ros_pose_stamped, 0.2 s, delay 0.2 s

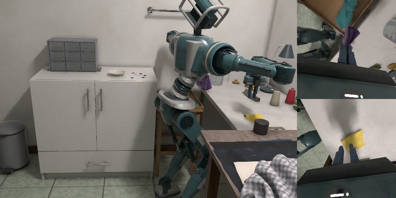R 303 -221 891, 0 0 -100, 95 -30 0, 19. L 292 276 905, 1 -1 -100, 99 14 1, 3. Base. Camera -842 -1400 1416, 36 87 -35, 93 -37 4
right_pose: {position: {x: 0.3033, y: -0.2206, z: 0.8907}, orientation: {x: 0.807, y: 0.591, z: 0.000, w: 0.003}}
right_gripper: {position: 0.0187}
left_pose: {position: {x: 0.2923, y: 0.2761, z: 0.9048}, orientation: {x: 0.654, y: 0.756, z: 0.000, w: 0.005}}
left_gripper: {position: 0.0035}
base: {forward: 0.0000, left: 0.0000, turn_left: 0.000}

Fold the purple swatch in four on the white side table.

right_pose: {position: {x: 0.3036, y: -0.2206, z: 0.8907}, orientation: {x: 0.807, y: 0.591, z: -0.001, w: 0.003}}
left_pose: {position: {x: 0.2823, y: 0.3117, z: 0.8840}, orientation: {x: 0.743, y: 0.669, z: -0.006, w: -0.001}}
left_gripper: {position: 0.0036}
base: {forward: -0.0001, left: 0.0000, turn_left: 0.000}
